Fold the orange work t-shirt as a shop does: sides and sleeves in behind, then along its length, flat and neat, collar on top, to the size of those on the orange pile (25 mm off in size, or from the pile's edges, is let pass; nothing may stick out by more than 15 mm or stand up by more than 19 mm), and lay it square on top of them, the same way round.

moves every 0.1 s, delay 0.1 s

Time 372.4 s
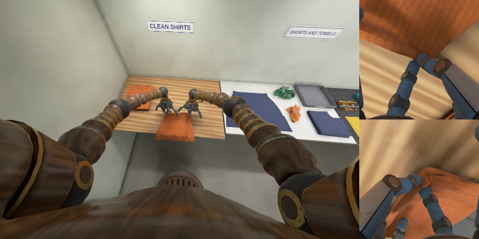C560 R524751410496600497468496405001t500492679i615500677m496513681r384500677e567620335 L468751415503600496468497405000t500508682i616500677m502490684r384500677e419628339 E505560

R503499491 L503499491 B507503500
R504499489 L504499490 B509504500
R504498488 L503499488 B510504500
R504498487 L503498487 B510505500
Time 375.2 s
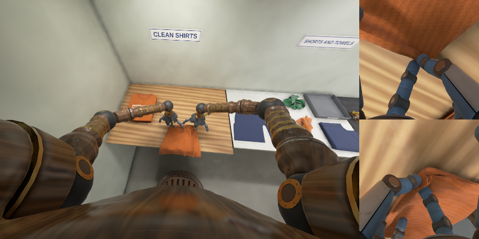C560 R536750374496600497468496405002t500492679i615500677m496513681r384500677e604614327 L479751380503600496468497405000t500508682i616500677m502490684r384500677e401635326 E505560

hold
hold
hold
hold
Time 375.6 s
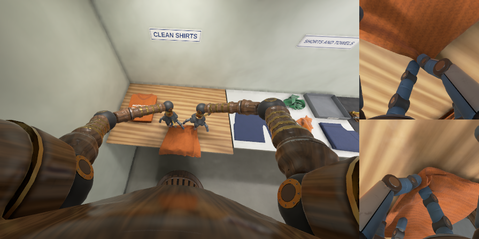C560 R536750374496600497468496405001t500492679i615500677m496513681r384500677e604614327 L479750380503600496468497405000t500508682i616500677m502490684r384500677e401636326 E505560

R500500502 L500500502
R501501504499500500500 L501501504499500500500
R501502506 L501502506498500500500
R501502507498500501500 L500502507
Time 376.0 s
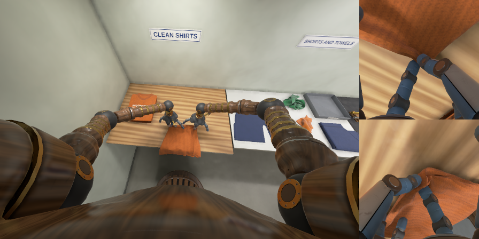C560 R536751375496600496469495405002t500492679i615500677m496513681r384500677e604615327 L480751381503600496468497405000t500508682i616500677m502490684r384500677e402636327 E505560

R501502508498500501500 L501502509498500501500
R501503510498500500500 L501503510498500501500
R501504511498500500500 L501503510498500501500
R501504511498500501500 L501504510498500501500
